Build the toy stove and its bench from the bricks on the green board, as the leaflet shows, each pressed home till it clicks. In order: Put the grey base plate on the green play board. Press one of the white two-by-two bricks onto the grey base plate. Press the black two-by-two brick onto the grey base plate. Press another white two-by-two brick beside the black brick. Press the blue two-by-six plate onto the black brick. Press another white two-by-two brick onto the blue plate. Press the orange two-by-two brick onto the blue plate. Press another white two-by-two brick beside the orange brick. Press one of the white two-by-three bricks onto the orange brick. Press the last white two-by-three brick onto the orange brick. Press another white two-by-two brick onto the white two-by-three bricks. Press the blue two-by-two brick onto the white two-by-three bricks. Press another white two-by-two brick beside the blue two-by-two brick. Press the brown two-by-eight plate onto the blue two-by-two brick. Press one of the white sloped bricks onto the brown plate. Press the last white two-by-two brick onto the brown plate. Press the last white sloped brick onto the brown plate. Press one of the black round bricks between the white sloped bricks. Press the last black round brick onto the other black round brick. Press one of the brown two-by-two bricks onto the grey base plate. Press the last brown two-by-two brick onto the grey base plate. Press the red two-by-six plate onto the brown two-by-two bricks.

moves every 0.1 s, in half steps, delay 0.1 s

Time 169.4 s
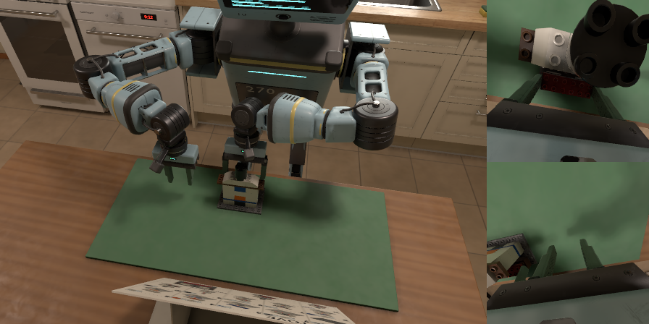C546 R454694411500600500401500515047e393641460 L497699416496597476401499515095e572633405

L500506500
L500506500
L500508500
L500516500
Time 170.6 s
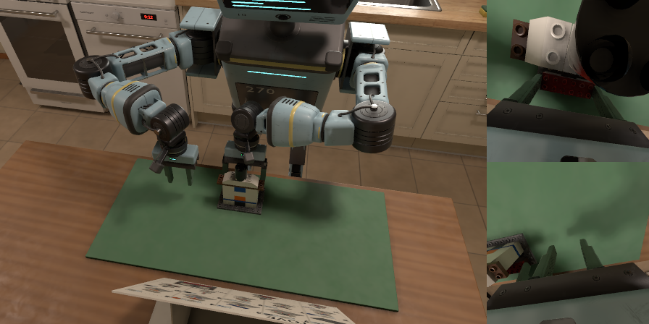C546 R453694411500600500401500515047e393641460 L497702416496597475401499515095e571635405

L500498500
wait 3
L500498500
hold
hold
R491488511 L500498500500500500515
R484478522
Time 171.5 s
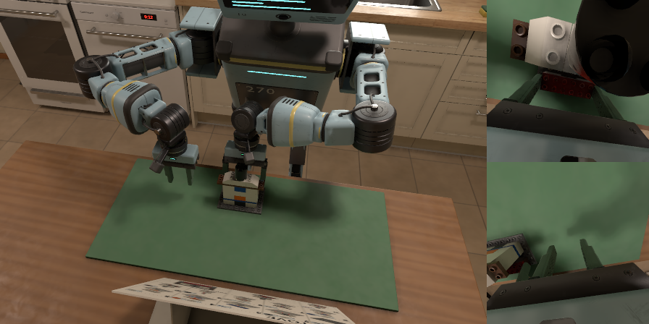C546 R454694411500600500401500515047e393640460 L497702416496597476401499515095e572635405

R484476522 L500498500
R488480517 L500496500
L502482500
R498498502 L506466499
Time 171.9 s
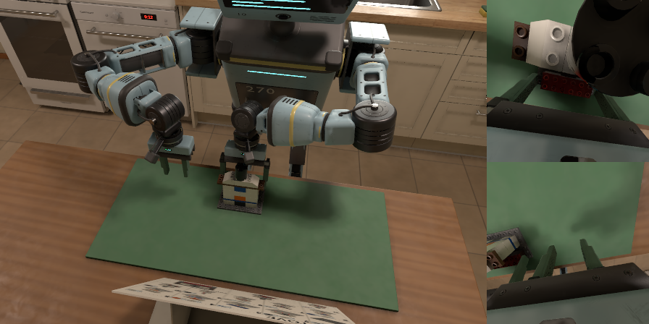C546 R450690415500600500401500514047e391639464 L497701416496597476401499515110e572634405

L522458498504500500500
R500500500 L546456496508500499500
L580464495512500497500
L612476494518500496500e616490499
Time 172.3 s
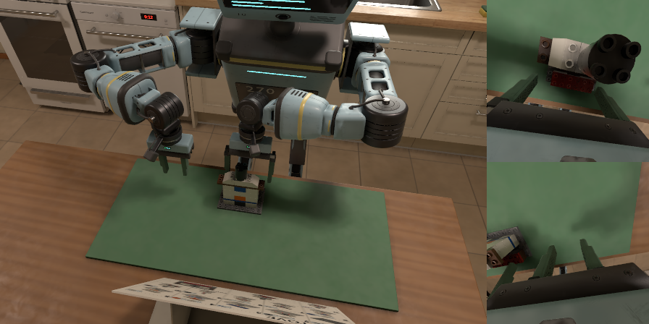C546 R450689416500600500401500515047e390639465 L502692415496598479401499515110e578630404

R500500500 L628486490520500496500e637500507
Re500494500 L626494492520500496500e632506520
L614498493520500496500e621506527
L596498493516500497500
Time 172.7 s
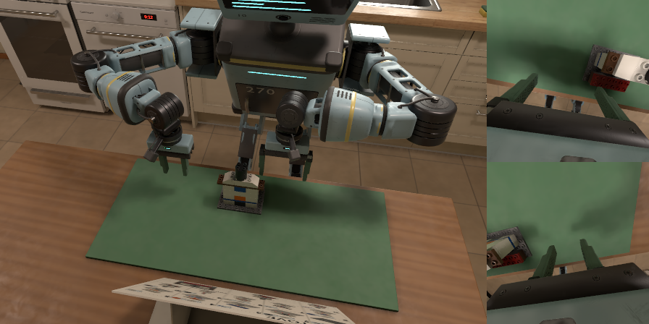C546 R450689416500600500401500515047e390638465 L528689414498600492401499516110e605630406

L570500496510500497500
L544500498506500497500
L520500498
hold
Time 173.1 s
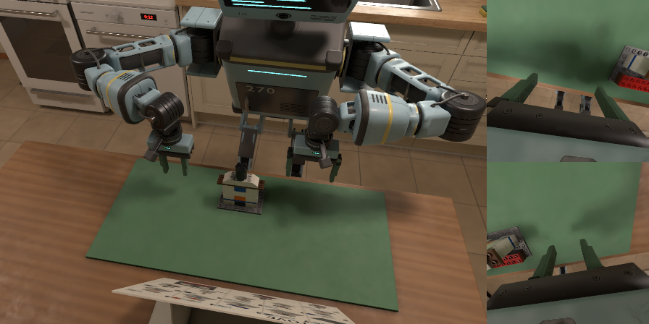C546 R450689416500600500401500514047e390638465 L544688413499600500401499516110e622631411

hold
hold
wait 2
L500502500
hold
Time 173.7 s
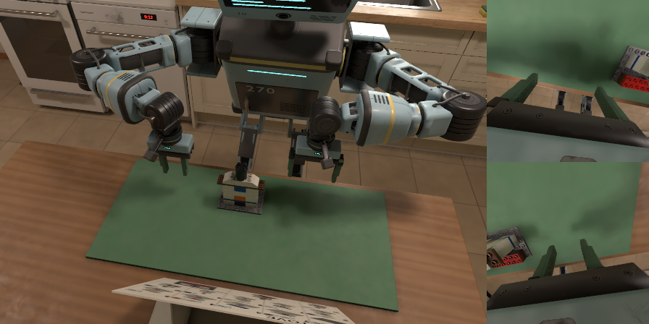C546 R450689416500600500401500515047e390638465 L545688412499600500401499516110e622631411

hold
hold
hold
hold
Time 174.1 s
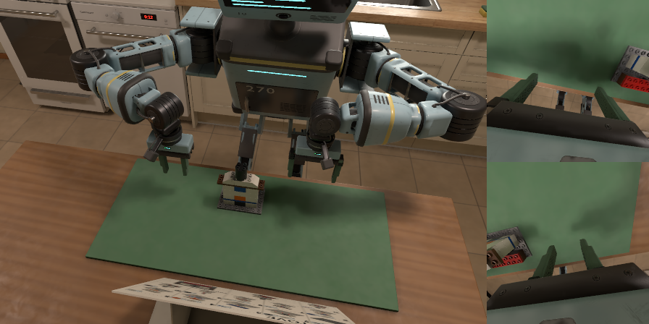C546 R450689416500600500401500515047e390638465 L545688412500600500401499516110e622631411

hold
hold
hold
hold
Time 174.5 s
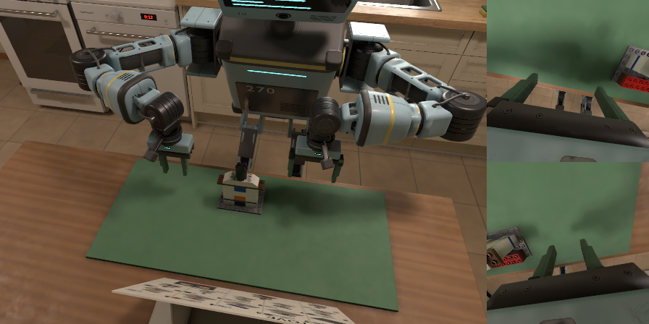C546 R450689416500600500401500515047e390638465 L545688412499600500401499516110e622631411

done
